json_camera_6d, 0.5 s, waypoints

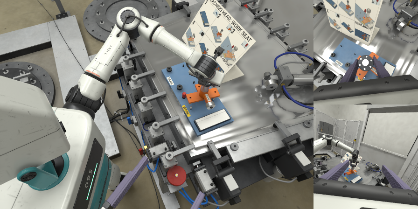R 27 160 437, 57 -67 47, 82 40 -42, 128. L 228 -106 929, 26 7 96, 87 41 -27, 56. Base. Camera 939, -3 -52 -86
{"right": {"position": [0.027, 0.160, 0.437], "rotation": [-0.089, -0.624, -0.777, 0.817, 0.401, -0.415], "gripper": 0.128}, "left": {"position": [0.228, -0.106, 0.929], "rotation": [0.413, -0.910, -0.042, 0.873, 0.408, -0.265], "gripper": 0.056}, "base": [0.000, 0.000, 0.000]}

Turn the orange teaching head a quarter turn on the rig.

{"right": {"position": [0.026, 0.161, 0.436], "rotation": [-0.091, -0.622, -0.777, 0.817, 0.400, -0.415], "gripper": 0.128}, "left": {"position": [0.231, -0.081, 0.927], "rotation": [0.308, -0.951, -0.013, 0.929, 0.303, -0.214], "gripper": 0.046}, "base": [0.000, 0.000, 0.000]}
